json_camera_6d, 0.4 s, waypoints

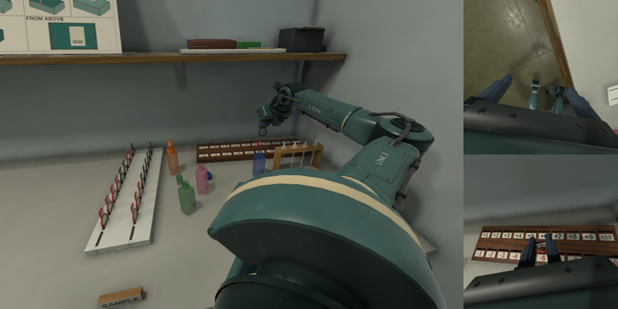R 125 -119 780, -26 30 92, 93 -17 32, 19. L -518 166 32, 0 87 49, 39 -45 80, 110. Base. Head -67 29. Camera 407, 0 -87 -49
{"right": {"position": [0.125, -0.119, 0.780], "rotation": [-0.250, -0.940, 0.234, 0.932, -0.167, 0.322], "gripper": 0.019}, "left": {"position": [-0.518, 0.166, 0.032], "rotation": [-0.920, -0.193, 0.342, 0.393, -0.449, 0.802], "gripper": 0.110}, "base": [0.000, 0.000, 0.000], "head": [-1.166, 0.509]}

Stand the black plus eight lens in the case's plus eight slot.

{"right": {"position": [0.182, -0.121, 0.845], "rotation": [-0.134, -0.956, 0.260, 0.980, -0.089, 0.175], "gripper": 0.016}, "left": {"position": [-0.518, 0.166, 0.032], "rotation": [-0.920, -0.192, 0.343, 0.393, -0.449, 0.803], "gripper": 0.110}, "base": [0.000, 0.000, 0.000], "head": [-1.166, 0.509]}
